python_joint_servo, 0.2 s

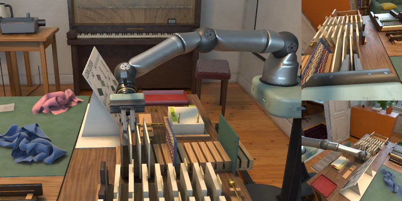R joints -12 79 37 35 24 55 91, 700 467 117, -5 84 -54, 100 5 0, 13. Torso joints 525. Base. Camera 689 1434 575, -5 -93 -35, -100 6 1
arm.servo_j([-0.217, 1.377, 0.639, 0.619, 0.415, 0.965, 1.590])
arm.gripper.move(0.013)
torso.move(0.525)
base.move(0.000, 0.000, 0.000)

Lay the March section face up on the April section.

arm.servo_j([-0.217, 1.375, 0.639, 0.620, 0.415, 0.965, 1.591])
arm.gripper.move(0.000)
